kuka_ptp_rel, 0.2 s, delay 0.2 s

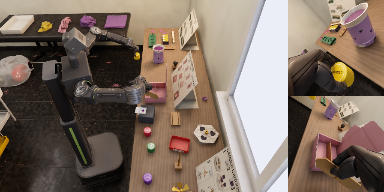R joints 105 35 -123 114 56 -38 61, 499 -51 156, 0 -1 -100, 79 61 0, 0, tips 12 34 104, 20 44 105, 5 45 105, -8 36 47, -18 35 43. L joints 99 64 -121 85 55 -58 87, 569 487 135, 1 0 -100, -65 -76 -1, 32, tips 12 -9 105, 12 -69 105, 5 -38 53, -8 -35 47, -18 -35 43. Torso joints 741. Base. Camera 174 -1224 1316, 18 69 -70, 96 -29 -4

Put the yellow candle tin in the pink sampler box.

R: PTP_REL {A1 -2.58, A2 -5.30, A3 0.77, A4 -10.89, A5 19.92, A6 4.42, A7 -25.44}
R: GRIP(0.5)
L: PTP_REL {A1 -0.06, A2 -0.06, A3 -0.02, A4 0.00, A5 -0.06, A6 0.01, A7 0.11}
L: GRIP(17.0)
